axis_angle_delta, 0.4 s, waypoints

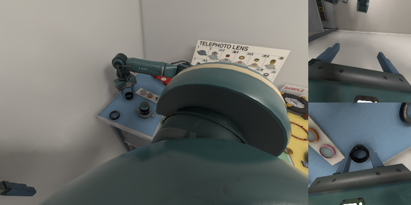R 449 -377 875, 0 -1 -100, 32 95 -1, 51. L 347 152 958, 1 1 -100, 0 100 1, 110. Base. Head -58 47. Camera 72 -67 1304, 36 -58 -73, -85 -53 0

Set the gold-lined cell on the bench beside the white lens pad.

right position: 0.0 0.0 -0.1; rotation: 0.22 0.42 0.88 0.1; gripper: 6.6
left position: 0.0 0.0 0.0
base: 0.0 0.0 0.0
